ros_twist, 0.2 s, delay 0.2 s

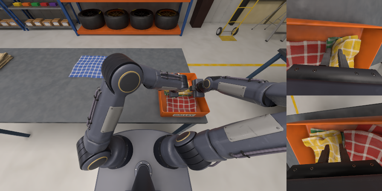R 431 -336 885, 42 5 -91, -91 0 -42, 26. L 431 -193 884, 42 -5 -91, 91 0 42, 20. Base. Head 0 58. Camera 41 -2 1451, 53 0 -85, 0 -100 0

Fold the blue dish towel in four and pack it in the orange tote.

right_twist: {linear: {x: -0.043, y: 0.001, z: -0.003}, angular: {x: 0.01, y: 0.30, z: -0.01}}
right_gripper: {position: 0.026}
left_twist: {linear: {x: -0.046, y: -0.002, z: -0.003}, angular: {x: 0.01, y: 0.32, z: 0.00}}
left_gripper: {position: 0.020}
cmd_vel: {linear: {x: 0.000, y: 0.000}, angular: {z: 0.00}}
head: {pan: 0.00, tilt: 0.00}
